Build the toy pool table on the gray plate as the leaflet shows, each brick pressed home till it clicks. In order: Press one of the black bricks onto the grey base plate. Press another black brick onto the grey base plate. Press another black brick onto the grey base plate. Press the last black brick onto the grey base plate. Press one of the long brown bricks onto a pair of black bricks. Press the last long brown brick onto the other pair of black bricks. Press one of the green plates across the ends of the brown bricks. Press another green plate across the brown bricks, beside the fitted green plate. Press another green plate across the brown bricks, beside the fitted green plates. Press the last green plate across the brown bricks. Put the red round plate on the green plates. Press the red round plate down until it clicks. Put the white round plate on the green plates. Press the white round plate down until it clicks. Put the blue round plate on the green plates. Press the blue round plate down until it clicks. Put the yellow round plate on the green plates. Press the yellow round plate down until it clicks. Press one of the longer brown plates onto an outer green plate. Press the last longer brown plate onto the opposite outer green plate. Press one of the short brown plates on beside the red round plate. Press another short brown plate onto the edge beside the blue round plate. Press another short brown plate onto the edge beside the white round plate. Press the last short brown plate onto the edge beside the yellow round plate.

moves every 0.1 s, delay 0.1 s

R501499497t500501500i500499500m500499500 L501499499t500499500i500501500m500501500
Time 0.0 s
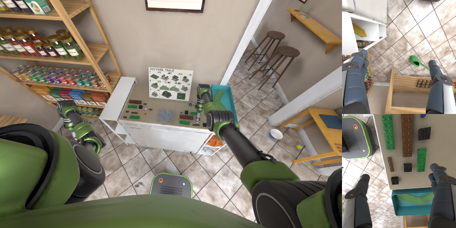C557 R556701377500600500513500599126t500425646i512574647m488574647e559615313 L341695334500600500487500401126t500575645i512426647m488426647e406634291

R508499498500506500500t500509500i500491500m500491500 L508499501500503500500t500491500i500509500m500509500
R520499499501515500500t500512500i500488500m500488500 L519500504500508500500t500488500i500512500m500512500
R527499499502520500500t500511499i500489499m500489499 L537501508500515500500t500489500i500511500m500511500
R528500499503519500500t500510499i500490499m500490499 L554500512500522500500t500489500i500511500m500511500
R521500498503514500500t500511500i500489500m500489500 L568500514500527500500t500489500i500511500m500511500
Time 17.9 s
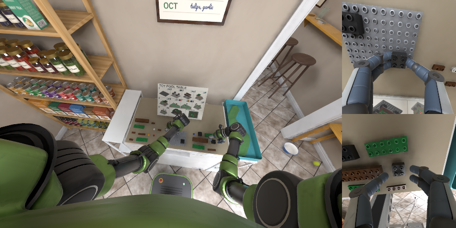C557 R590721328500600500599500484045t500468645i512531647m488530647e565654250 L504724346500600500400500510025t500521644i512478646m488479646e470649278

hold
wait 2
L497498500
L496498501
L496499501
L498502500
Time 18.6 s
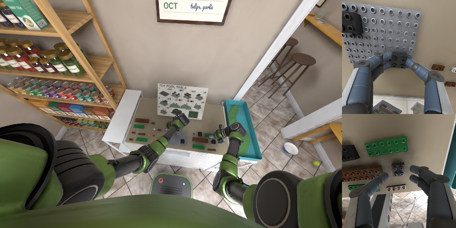C557 R590721328500600500599500484045t500468645i512531647m488530647e565654250 L503724346500600500400500510025t500521644i512478646m488479646e470649278

hold
hold
L499500499
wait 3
L499503499
L499507499
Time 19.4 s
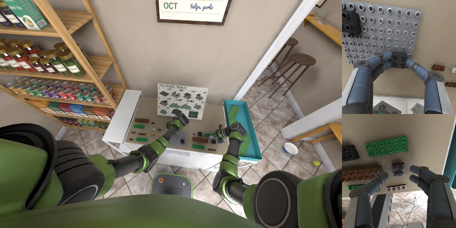C557 R590721328500600500599500484045t500468645i512531647m488530647e565654250 L503725347500600500400500510025t500521644i512478646m488479646e470649278

L499510499
L499512499
L499511499
Lt500476490i500518494m500518494
L499510499500501500500t500475489m500519494
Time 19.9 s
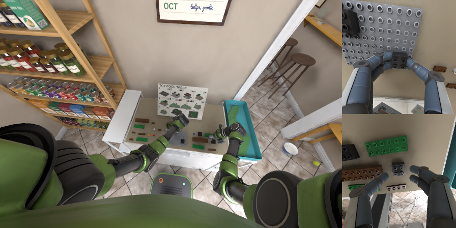C557 R590721329500600500599500484045t500468645i512531647m488530647e566655251 L503727348500600500400500510025t500522644i512479645m488479645e470649280

Lt500474489i500519494
Lt500473488i500520493m500520493
hold
R499502500 L499507499t500486495i500510497m500510497
R499507500500501500500 L499502499t500501500i500501500m500501500
R499512499 L499499499t500501500i500499500m500499500
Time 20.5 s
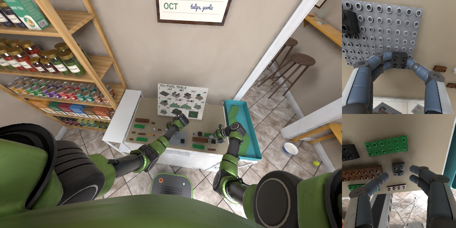C557 R590721329500600500599500484045t500468645i512531647m488530647e566654251 L503727348500600500401500511025t500522644i512479645m488479645e470649280

R499515499 L498498499t500502500i500497500m500497500
R499513499t500508500i500491500m500491500 L498495499t500503500i500496500m500496500
R499509499t500503499i500497499m500497499 L499491499t500505501i500494501m500494501
Rt500512497i500490498m500490498 L499485498t500505501i500495501m500495501
Rt500504500i500495500m500495500 L499480498t500504501i500496501m500496501
